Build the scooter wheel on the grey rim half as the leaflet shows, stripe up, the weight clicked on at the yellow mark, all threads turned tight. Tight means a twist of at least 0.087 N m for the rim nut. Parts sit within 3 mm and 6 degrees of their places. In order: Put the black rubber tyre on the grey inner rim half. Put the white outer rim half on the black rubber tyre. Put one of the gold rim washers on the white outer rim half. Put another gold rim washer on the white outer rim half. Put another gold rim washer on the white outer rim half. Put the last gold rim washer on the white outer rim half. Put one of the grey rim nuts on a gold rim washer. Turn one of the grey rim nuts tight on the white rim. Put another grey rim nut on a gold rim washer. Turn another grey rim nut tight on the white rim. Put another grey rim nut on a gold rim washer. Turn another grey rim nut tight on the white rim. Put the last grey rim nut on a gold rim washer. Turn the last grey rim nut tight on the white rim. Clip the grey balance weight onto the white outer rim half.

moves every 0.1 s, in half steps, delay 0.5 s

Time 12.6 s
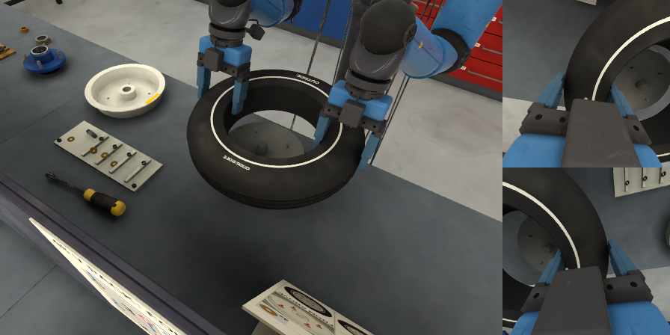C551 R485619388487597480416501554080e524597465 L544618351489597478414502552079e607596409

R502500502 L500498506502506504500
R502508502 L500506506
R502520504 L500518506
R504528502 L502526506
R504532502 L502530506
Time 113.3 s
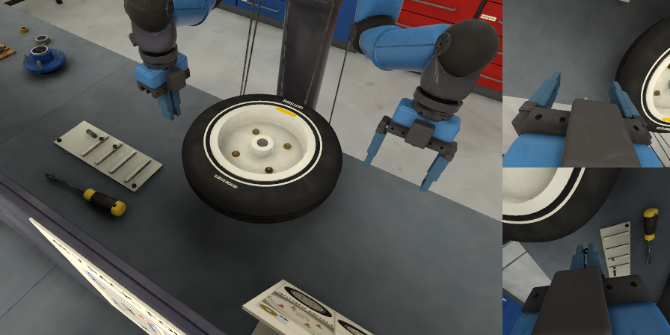C551 R464626386500600499455499411009e475590462 L570620341487597479415500553094e573597426

R574500501500400498500
R574500503500400500500
R572500503500404500500
R568506501500410500500
R560512501500418500500
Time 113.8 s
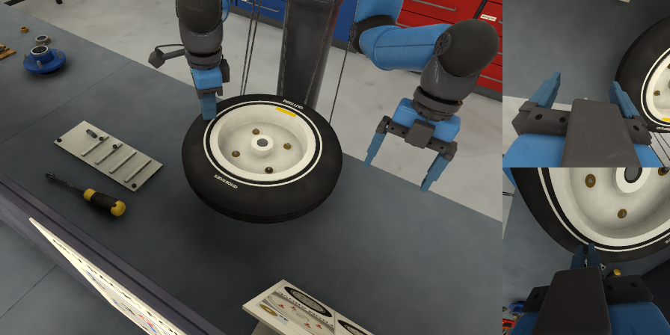C551 R483626386500600500536500407009e481591463 L570620341487597479415500553094e573597426

R544520502500440498500
R526524502500464498500
R512516502500482500500
hold
hold
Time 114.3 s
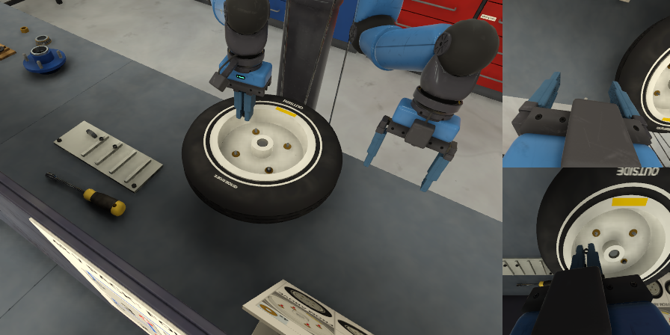C551 R504627387500600500597500478009e488590462 L570620341487597479415500553094e573597426

hold
hold
R500504500
R500510500
R500516500
R500518500
